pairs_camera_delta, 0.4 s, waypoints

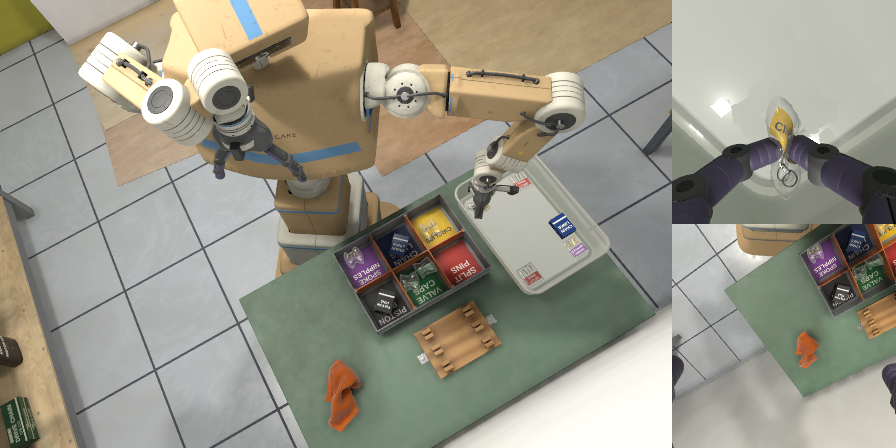R -132 -87 947, 12 45 88, 99 5 -16, 126, tips 0 -74 146, 0 74 147. L 393 -49 1504, 13 37 92, -15 93 -35, 2, tips 0 10 144, 0 -9 143. Base. Camera 1440, -13 -37 -92

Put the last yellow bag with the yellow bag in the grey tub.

R: position x=+0 y=+0 z=+0 rotation rx=+0.4 ry=+0.0 rz=-0.1 | L: position x=-18 y=-25 z=-72 rotation rx=+0.1 ry=-0.4 rz=+0.0 grip=-2 thumb thumb_x=+0 thumb_y=-8 thumb_z=-3 index index_x=+0 index_y=+10 index_z=-4 | base forward=+0 left=+0 turn_left=+0.0
